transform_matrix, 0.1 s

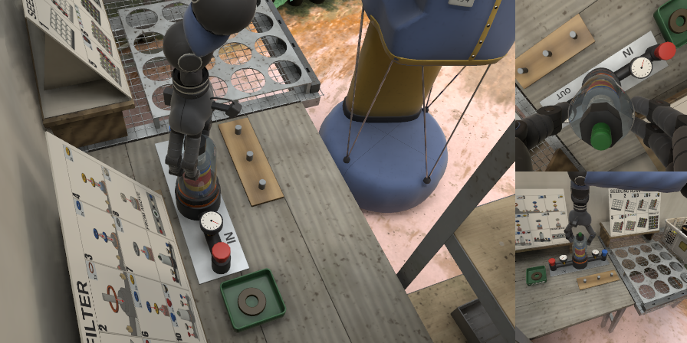R 666 -766 199, 0 0 -100, 94 -33 0, 75, tips 0 -50 177, 15 47 178, -15 48 178. Base. Camera 1248 -737 981, -56 9 -82, 7 100 7
matrix: 0.331 0.944 -0.003 0.666 0.944 -0.330 0.003 -0.766 0.002 -0.004 -1.000 0.199; gripper: 0.075; thumb: 0.000 -0.050 0.177; index: 0.015 0.047 0.178; middle: -0.015 0.048 0.178
base: 0.000 0.000 0.000

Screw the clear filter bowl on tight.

matrix: 0.574 0.819 -0.004 0.666 0.819 -0.574 0.005 -0.767 0.002 -0.006 -1.000 0.199; gripper: 0.060; thumb: 0.000 -0.033 0.174; index: 0.015 0.035 0.177; middle: -0.015 0.036 0.177
